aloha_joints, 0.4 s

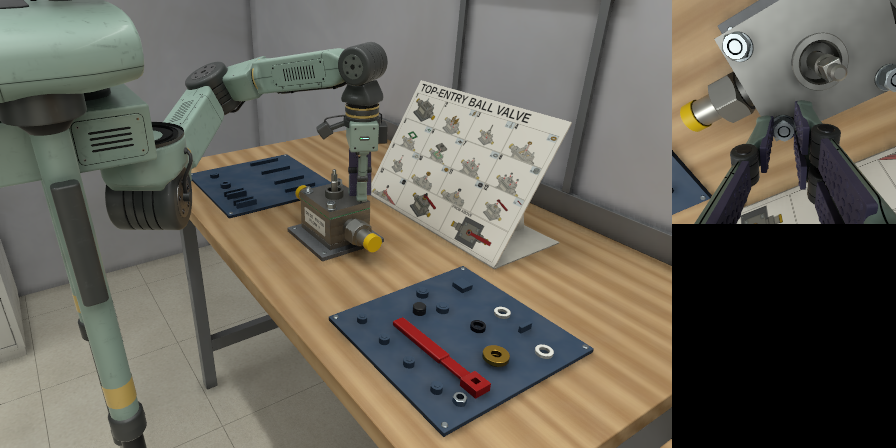R joints -57 103 69 118 69 102 142, 621 -28 110, 1 0 -100, 46 89 0, 17. Torso joints 588. Base. Camera 73 -834 534, 46 76 -46, 85 -52 0
[-0.997, 1.796, 1.210, 2.053, 1.204, 1.774, 2.480, 0.14, 0.588, 0.000, 0.000, 0.000]

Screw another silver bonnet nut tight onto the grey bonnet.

[-0.997, 1.796, 1.210, 2.054, 1.204, 1.773, 2.479, 0.26, 0.588, 0.000, 0.000, 0.000]
